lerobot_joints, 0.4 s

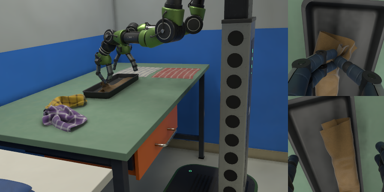R joints -15 5 89 -13 -55 -160, 550 -115 893, 0 0 -100, -100 2 0, 126, tips 0 -75 146, 12 74 147, -12 75 146. L joints -14 3 88 -14 -53 -158, 539 125 874, 0 0 -100, 100 5 0, 0, tips 0 6 145, 12 -6 147, -12 -5 147. Torso joints 762. Base. Camera -269 1350 1204, 41 -87 -28, -91 -42 -5
{"right_j1.pos": -15.2, "right_j2.pos": 4.5, "right_j3.pos": 89.1, "right_j4.pos": -12.8, "right_j5.pos": -55.4, "right_j6.pos": -159.8, "right_grip.pos": 100, "right_thumb_x.pos": 0.0, "right_thumb_y.pos": -74.9, "right_thumb_z.pos": 145.6, "right_index_x.pos": 11.5, "right_index_y.pos": 74.2, "right_index_z.pos": 146.5, "right_middle_x.pos": -11.5, "right_middle_y.pos": 74.6, "right_middle_z.pos": 146.2, "left_j1.pos": -14.3, "left_j2.pos": 2.8, "left_j3.pos": 87.9, "left_j4.pos": -13.9, "left_j5.pos": -52.9, "left_j6.pos": -157.9, "left_grip.pos": 0, "left_thumb_x.pos": 0.0, "left_thumb_y.pos": 5.7, "left_thumb_z.pos": 145.5, "left_index_x.pos": 11.5, "left_index_y.pos": -6.5, "left_index_z.pos": 147.2, "left_middle_x.pos": -11.5, "left_middle_y.pos": -4.7, "left_middle_z.pos": 147.3, "t1.pos": 762.0, "forward.pos": 0.0, "left.pos": 0.0, "turn_left.pos": 0.0}

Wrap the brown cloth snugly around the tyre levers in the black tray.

{"right_j1.pos": -15.2, "right_j2.pos": 4.5, "right_j3.pos": 89.1, "right_j4.pos": -12.8, "right_j5.pos": -55.4, "right_j6.pos": -159.7, "right_grip.pos": 100, "right_thumb_x.pos": 0.0, "right_thumb_y.pos": -74.0, "right_thumb_z.pos": 146.3, "right_index_x.pos": 11.5, "right_index_y.pos": 74.1, "right_index_z.pos": 146.6, "right_middle_x.pos": -11.5, "right_middle_y.pos": 74.5, "right_middle_z.pos": 146.1, "left_j1.pos": -14.8, "left_j2.pos": 1.9, "left_j3.pos": 90.6, "left_j4.pos": -13.9, "left_j5.pos": -54.8, "left_j6.pos": -157.8, "left_grip.pos": 0, "left_thumb_x.pos": 0.0, "left_thumb_y.pos": -10.0, "left_thumb_z.pos": 138.0, "left_index_x.pos": 11.5, "left_index_y.pos": 8.2, "left_index_z.pos": 141.3, "left_middle_x.pos": -11.5, "left_middle_y.pos": 8.4, "left_middle_z.pos": 141.0, "t1.pos": 762.0, "forward.pos": 0.0, "left.pos": 0.0, "turn_left.pos": 0.0}
